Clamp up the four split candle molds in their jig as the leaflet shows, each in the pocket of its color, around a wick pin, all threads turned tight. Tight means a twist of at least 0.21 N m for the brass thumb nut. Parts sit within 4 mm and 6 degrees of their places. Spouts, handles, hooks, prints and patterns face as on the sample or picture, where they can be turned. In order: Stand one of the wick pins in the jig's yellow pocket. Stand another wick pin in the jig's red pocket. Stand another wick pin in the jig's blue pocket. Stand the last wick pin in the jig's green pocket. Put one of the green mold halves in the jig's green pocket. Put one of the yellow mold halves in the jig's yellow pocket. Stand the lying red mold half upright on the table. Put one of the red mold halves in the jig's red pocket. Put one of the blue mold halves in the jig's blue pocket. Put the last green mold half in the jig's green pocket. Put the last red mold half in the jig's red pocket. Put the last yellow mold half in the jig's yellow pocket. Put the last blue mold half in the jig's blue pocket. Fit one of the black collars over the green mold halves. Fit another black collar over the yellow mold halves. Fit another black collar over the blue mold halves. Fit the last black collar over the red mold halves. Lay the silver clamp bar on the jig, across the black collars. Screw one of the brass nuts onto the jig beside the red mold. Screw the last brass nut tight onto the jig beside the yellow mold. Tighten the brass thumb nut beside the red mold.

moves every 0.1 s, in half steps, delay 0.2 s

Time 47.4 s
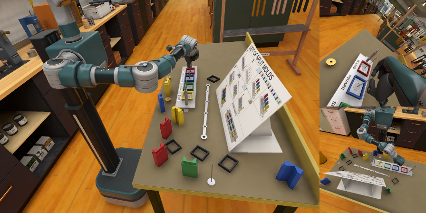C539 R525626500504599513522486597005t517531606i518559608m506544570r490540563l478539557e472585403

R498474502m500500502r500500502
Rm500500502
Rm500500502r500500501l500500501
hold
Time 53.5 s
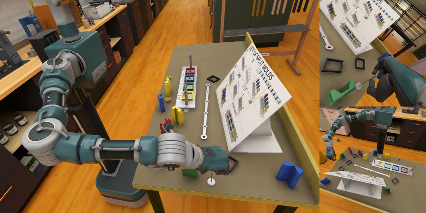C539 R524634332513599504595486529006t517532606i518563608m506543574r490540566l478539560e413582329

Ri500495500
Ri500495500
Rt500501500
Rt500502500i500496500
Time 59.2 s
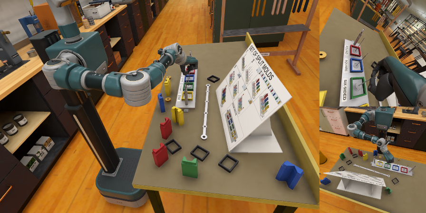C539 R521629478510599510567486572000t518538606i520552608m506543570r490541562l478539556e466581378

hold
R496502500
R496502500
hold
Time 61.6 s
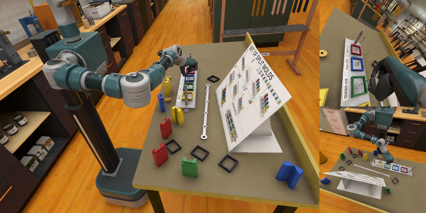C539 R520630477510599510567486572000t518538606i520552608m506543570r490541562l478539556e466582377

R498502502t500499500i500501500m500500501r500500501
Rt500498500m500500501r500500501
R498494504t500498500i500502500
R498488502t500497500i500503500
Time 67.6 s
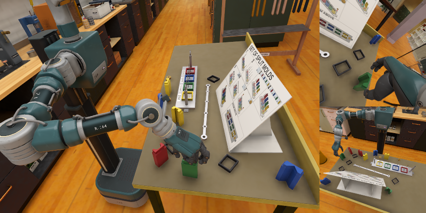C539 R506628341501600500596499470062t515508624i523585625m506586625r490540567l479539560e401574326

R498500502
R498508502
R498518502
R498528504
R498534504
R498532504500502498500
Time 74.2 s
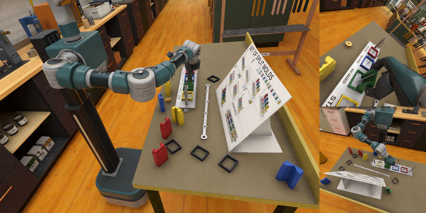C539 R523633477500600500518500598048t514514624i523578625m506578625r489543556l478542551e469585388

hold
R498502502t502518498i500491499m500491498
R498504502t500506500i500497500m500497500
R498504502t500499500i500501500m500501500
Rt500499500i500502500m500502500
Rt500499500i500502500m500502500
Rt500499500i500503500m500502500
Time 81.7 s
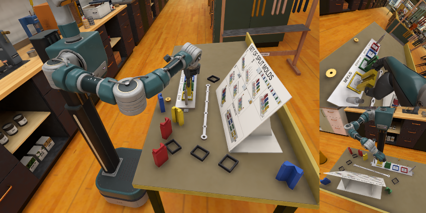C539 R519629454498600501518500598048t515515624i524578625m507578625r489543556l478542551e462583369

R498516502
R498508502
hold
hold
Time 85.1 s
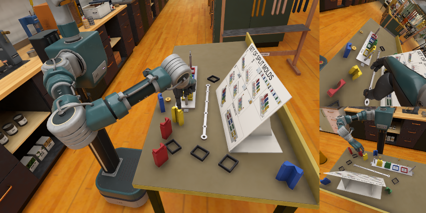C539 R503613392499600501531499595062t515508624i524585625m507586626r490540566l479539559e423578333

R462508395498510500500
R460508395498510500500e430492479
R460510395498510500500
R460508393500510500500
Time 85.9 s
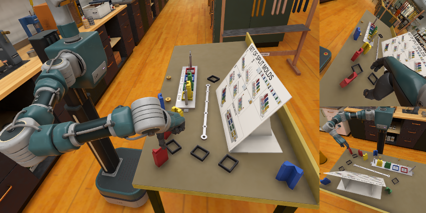C539 R488617348500600501545499589062t515508624i524585625m507586626r490540566l479539559e398577326

R462508395498510500500
R462508397498510500500
R465508406498510500500e492494499
R470506428498508500500
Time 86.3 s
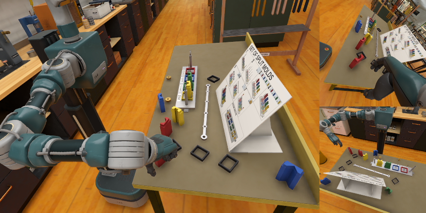C539 R481619326501600500551499586062t515508624i524585625m507586626r490540566l479539559e392577325

R480502451498506500500
R490502479
R496500494
hold
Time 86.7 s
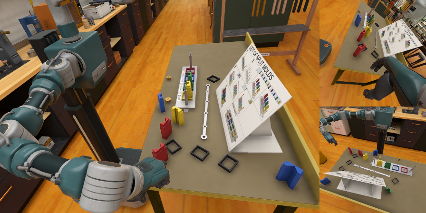C539 R476620312501600500555500583062t515508624i524585625m507586626r490540566l479539559e392576325

hold
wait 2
B499506500
B498516500
B497529500
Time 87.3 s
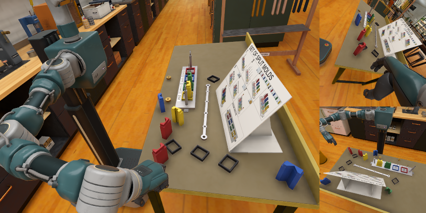C539 R476621311500600500555500583062t515508624i524585625m507586626r490540566l479539559e392576326

B496541500
B495551500
B494559500
B493565499
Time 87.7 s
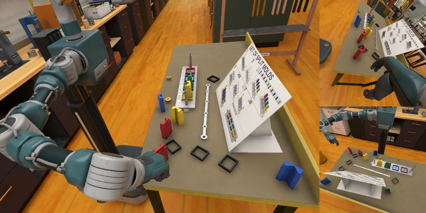C539 R477621323500600500555500583062t515508624i524585625m507586626r490540566l479539559e393576340

B493570499
B493572499
B493571500
B493568500
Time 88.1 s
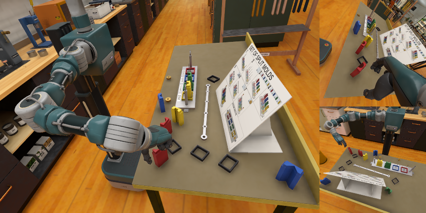C539 R480620350500600500555500583062t515508624i524585625m507586626r490540566l479539559e397576367

B493563500
B494557500
B495548500
B496538500
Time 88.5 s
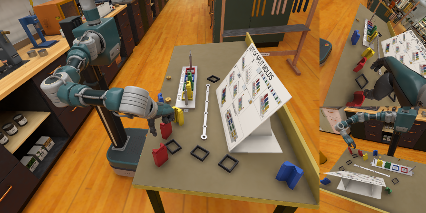C539 R484620377500600499555500583062t515508624i524585625m507586626r490540566l479539559e400576393

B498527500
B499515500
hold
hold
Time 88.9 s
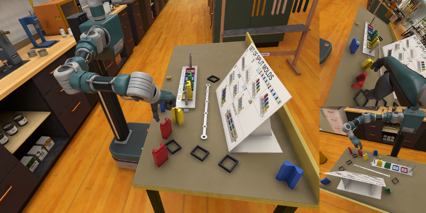C539 R486620391500600499555500583062t515508624i524585625m507586626r490540566l479539559e402576405

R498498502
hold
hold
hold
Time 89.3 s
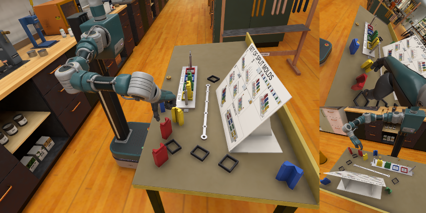C539 R486621391500600500555500583062t515508624i524585625m507586626r490540566l479539559e402576405

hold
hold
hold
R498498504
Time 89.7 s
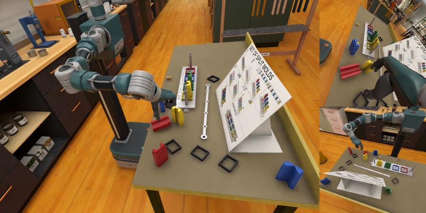C539 R486620391500600500555500583062t515508624i524585625m507586626r490540566l479539559e402576405

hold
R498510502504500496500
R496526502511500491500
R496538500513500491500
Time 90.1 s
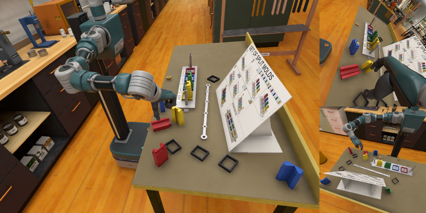C539 R486621392500600500555500583062t515508624i524585625m507586626r490540566l479539559e402577405

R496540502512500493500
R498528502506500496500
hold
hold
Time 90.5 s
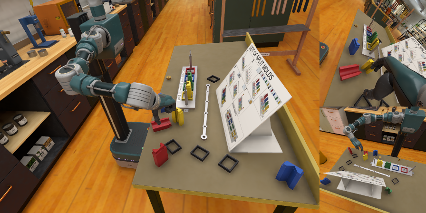C539 R486628392506600508555490583062t515508624i524585625m507586626r490540566l479539559e402579405

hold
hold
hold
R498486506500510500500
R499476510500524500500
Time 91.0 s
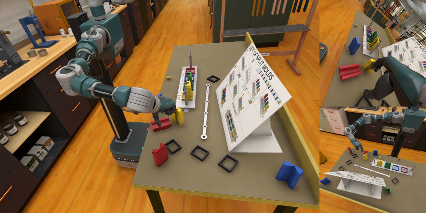C539 R486629392506599508555490583062t515508624i524585625m507586626r490540566l479539559e401579405

R497474516498546500500
R496484520498566502500
R496496522498576502500
R498504522498578502500
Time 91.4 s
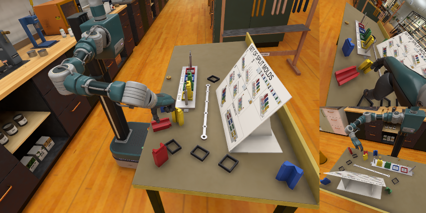C539 R486625394507600506576491564062t515508624i524585625m507586626r490540566l479539559e391576406

R498510522498578504500
R498512522500576504500
R500512522500572502500
R500512522500570502500
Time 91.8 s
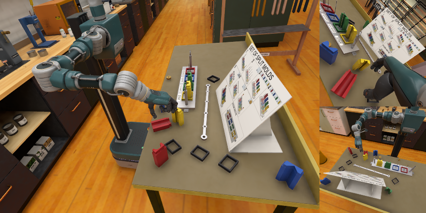C539 R486627397506600501598494516062t515508624i524585625m507586626r490540566l479539559e379572408

R500514522500570502500
R500516520500572502500
R500516520500574502500
R500518520500576502500
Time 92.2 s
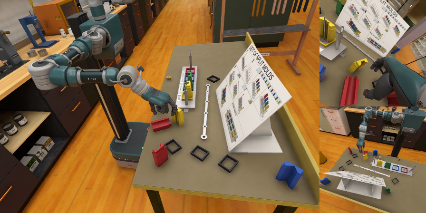C539 R486630401505600499595495469062t515508624i524585625m507586626r490540566l479539559e377571408

R500520520502578502500
R500526520502580502500
R500532520502580502500
R498540520502576504500e574530492
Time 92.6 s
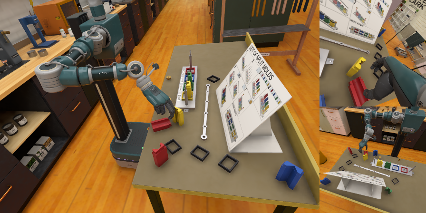C539 R486634405503600499566497425062t515508624i524585625m507586626r490540566l479539559e386575406

R497542518502566502500
R499538512500546502500
R499530508500524502500
hold
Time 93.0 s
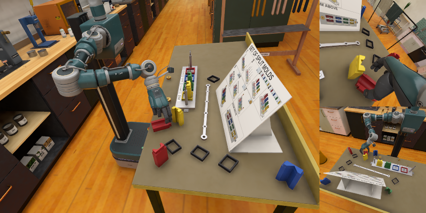C539 R486642408502600500528499404062t515508624i524585625m507586626r490540566l479539559e399581406

R496504502500502500500
hold
hold
R500506502
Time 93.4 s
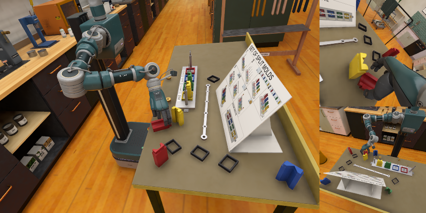C539 R485645408501600500524499403062t515508624i524585625m507586626r490540566l479539559e400582406

R500516502
R498524502
R498526504
R498524504
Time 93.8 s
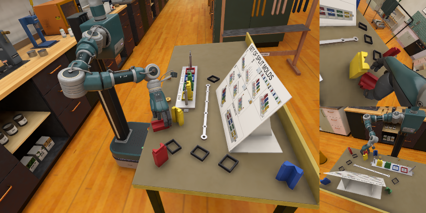C539 R486647408501600500524500403062t515508624i524585625m507586626r490540566l479539559e401583406

R498520502
R498512502
hold
hold
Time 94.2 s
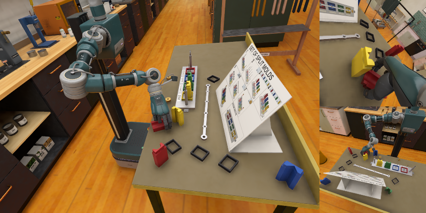C539 R485652408501600500524500403062t515508624i524585625m507586626r490540566l479539559e401584406

hold
hold
hold
R498496500
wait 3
Rt500505500i500494500m500494500
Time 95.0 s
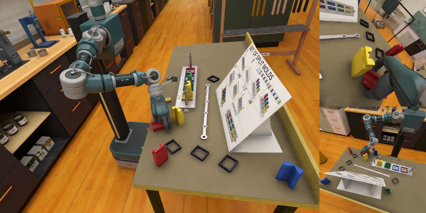C539 R485652408501600500524500403062t515508624i524585625m507586626r490540566l479539559e401584406

Rt500511500i500489500m500489500
Rt500512500i500488500m500488500
Rt500499500i500496500m500495500
R498498502502500500500t500504500i499500500m500500499r500500499l500500499
Rt501507499i499500499r500500497l501500497
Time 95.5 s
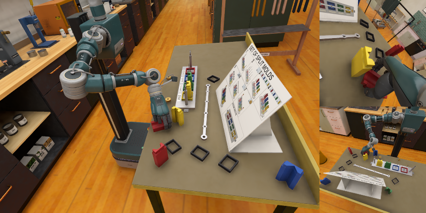C539 R485652408501600500524499403051t515512625i524578626m507578626r490540566l479539559e401584406

Rt501510499i499498499m500498499
Rt501508499r500500497l501501497
Rt500506499i500495500m500495499r500500497l500500498
Rl500501498
Rr500501497l500501498
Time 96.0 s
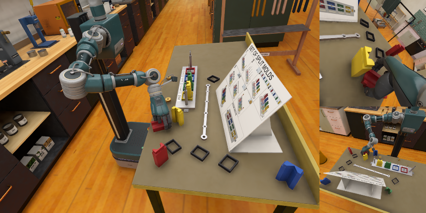C539 R485652408501600501524500403050t515514624i524579625m507579625r490540562l479539556e401584406

R500496504
R498488504
R496476502
R494468500
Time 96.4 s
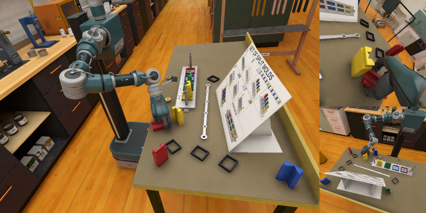C539 R485652408501600501524500403050t515513624i524578625m507578625r490541559l479540554e401584406

R492466501
R490466501
R486466499
R484470499
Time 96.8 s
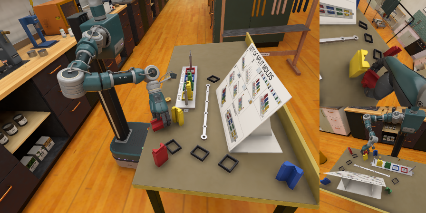C539 R484646408501600501524500403050t515513624i524578625m507578625r490541559l479540553e399582406

R480472498
R476476496
R476478498
R480478498t500508500i500497500m499498500r500501499l500501499
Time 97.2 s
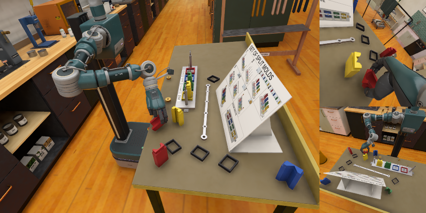C539 R480640407501600501524500403050t515513624i524578625m507578625r490541559l479540553e394579406

R488480499
R492486501
hold
Rt501505499i499495499m500499499
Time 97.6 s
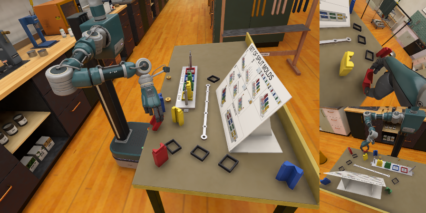C539 R478637406501600501524500403048t515515624i525580626m506576625r490542558l478541553e391577406

hold
hold
Rt502509499i499493499m500498500
Rt502516498i499490499m500495499
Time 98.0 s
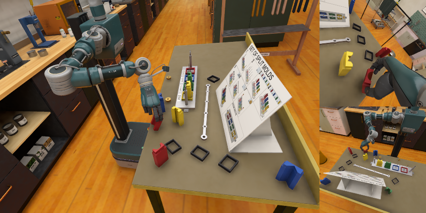C539 R477637406501600501524500403048t515515624i524579625m506575624r490542558l478541553e391577406

Ri499489499r500501499l500500499
Rt502517498i499487499m500495499r500501498
Ri498486498
Ri498485498m500497500
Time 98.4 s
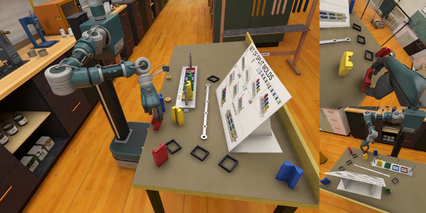C539 R477637406501600501524500403044t515517624i524580626m506571623r490543558l478541552e391577406

Rl500501499
R498496502500500494500
R496494502501502484500
R492492501502502474500
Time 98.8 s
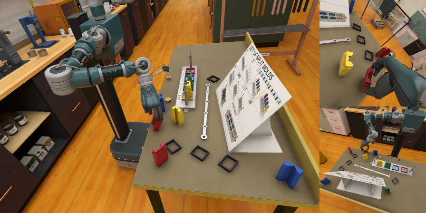C539 R478636406501600501524500403042t515517624i524580626m506567623r490543556l478542551e390577406

R490492501504502468500
R490492501505500465500
R490492501505500465500
R490492501505502465500
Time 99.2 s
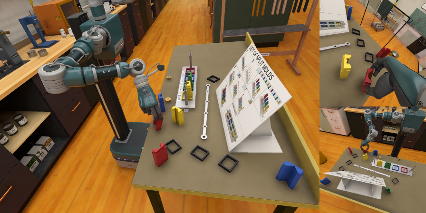C539 R477636406519598503522498403042t515517624i524580626m506567623r490543556l478542551e381573407

R490494503505502465500
R492500503504500472500
R494508502503500482500
R498510502
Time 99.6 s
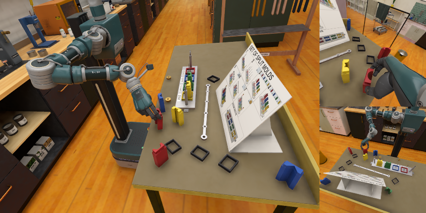C539 R476634406542591506521497402041t514517624i524580626m506567623r490543556l478542551e371568410

hold
Rt504516497i498484498
hold
hold
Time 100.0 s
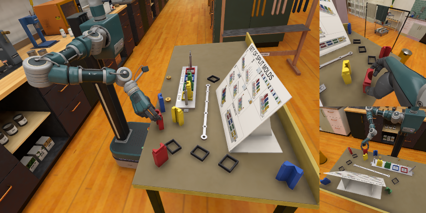C539 R476636406546588507521497402041t514517624i524580626m506567623r490543556l478542551e371568410

R498498502500500498500
R498500502502500496500
R496502502502500496500
R496502502502502496500
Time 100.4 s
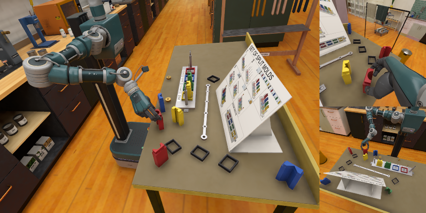C539 R476636406547588507521497402041t515517624i524580626m506567623r490543556l478542551e371568410

R496502504502502496500
R498502504502500496500
hold
R498498502
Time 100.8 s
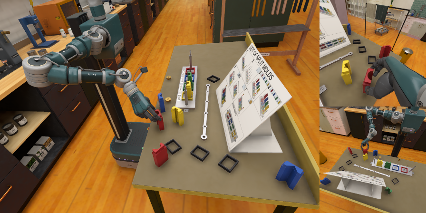C539 R476637406549587508520498402041t515517624i524580626m506567623r490543556l478542551e370568410

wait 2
Rt502508499i499492499
Rt499500500i500499500
Rt500499500i500501500m500501500
Rt500499500i500502500m500502500
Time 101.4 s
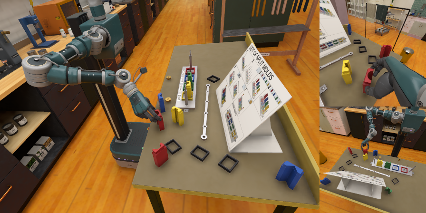C539 R476637406550586509521498402043t515516624i524581626m506567623r490543556l478542551e370567410

Rt501499500i500502500m500503500
Rt501498500i500503500m500504500
Rt501492500i500508500m500514501r500499502l501498503
Rt500491500m500516502r500497504l500499503
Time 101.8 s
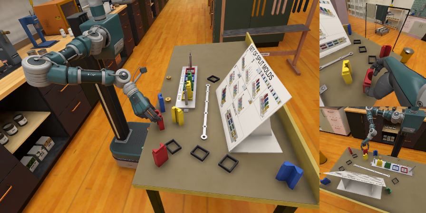C539 R476637406550586509521498402047t515514624i524584626m506570623r490543556l478542551e370567410

Rt500494500i500504500m500513502r500498506l500499503
Ri500499500r500499503l501498504
Ri500497500m500503500r500500502
Rr500500502l501499503
